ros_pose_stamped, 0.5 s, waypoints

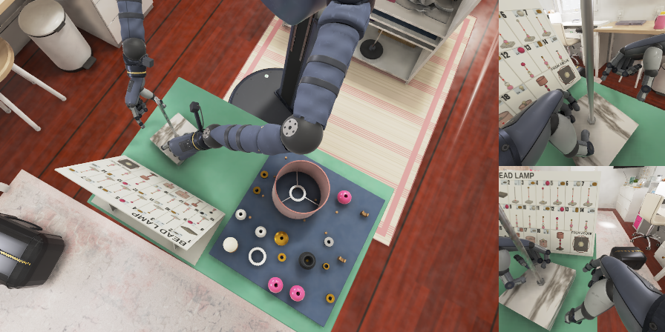R 571 -49 69, -13 56 -82, 97 23 0, 59, tips 15 -4 125, 15 97 125, 6 43 75, -10 41 66, -22 39 59. L 546 76 46, -8 -49 -87, -98 18 0, 25, tips 17 -20 107, 16 -76 107, 7 -43 71, -10 -41 63, -21 -40 56. Base. Camera 602 554 1081, -18 -24 -95, -80 60 0
right_pose: {position: {x: 0.5712, y: -0.0487, z: 0.0690}, orientation: {x: -0.591, y: -0.749, z: -0.187, w: 0.236}}
right_gripper: {position: 0.0595}
right_thumb: {thumb_x: 0.0150, thumb_y: -0.0040, thumb_z: 0.1248}
right_index: {index_x: 0.0151, index_y: 0.0974, index_z: 0.1254}
right_middle: {middle_x: 0.0062, middle_y: 0.0434, middle_z: 0.0746}
right_ring: {ring_x: -0.0098, ring_y: 0.0407, ring_z: 0.0662}
right_little: {little_x: -0.0216, little_y: 0.0392, little_z: 0.0592}
left_pose: {position: {x: 0.5458, y: 0.0759, z: 0.0457}, orientation: {x: 0.620, y: -0.741, z: 0.167, w: 0.197}}
left_gripper: {position: 0.0246}
left_thumb: {thumb_x: 0.0170, thumb_y: -0.0196, thumb_z: 0.1073}
left_index: {index_x: 0.0162, index_y: -0.0759, index_z: 0.1074}
left_middle: {middle_x: 0.0066, middle_y: -0.0426, middle_z: 0.0710}
left_ring: {ring_x: -0.0097, ring_y: -0.0408, ring_z: 0.0627}
left_little: {little_x: -0.0215, little_y: -0.0397, little_z: 0.0564}
base: {forward: 0.0000, left: 0.0000, turn_left: 0.000}

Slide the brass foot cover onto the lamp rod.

right_pose: {position: {x: 0.5712, y: -0.0486, z: 0.0691}, orientation: {x: -0.591, y: -0.749, z: -0.187, w: 0.236}}
right_gripper: {position: 0.0592}
right_thumb: {thumb_x: 0.0149, thumb_y: -0.0040, thumb_z: 0.1248}
right_index: {index_x: 0.0152, index_y: 0.0969, index_z: 0.1250}
right_middle: {middle_x: 0.0062, middle_y: 0.0434, middle_z: 0.0747}
right_ring: {ring_x: -0.0098, ring_y: 0.0407, ring_z: 0.0664}
right_little: {little_x: -0.0214, little_y: 0.0392, little_z: 0.0592}
left_pose: {position: {x: 0.5519, y: 0.1080, z: 0.0704}, orientation: {x: 0.619, y: -0.741, z: 0.167, w: 0.197}}
left_thumb: {thumb_x: 0.0165, thumb_y: -0.0197, thumb_z: 0.1059}
left_index: {index_x: 0.0165, index_y: -0.0745, index_z: 0.1072}
left_middle: {middle_x: 0.0066, middle_y: -0.0434, middle_z: 0.0732}
left_ring: {ring_x: -0.0097, ring_y: -0.0400, ring_z: 0.0654}
left_little: {little_x: -0.0217, little_y: -0.0397, little_z: 0.0591}
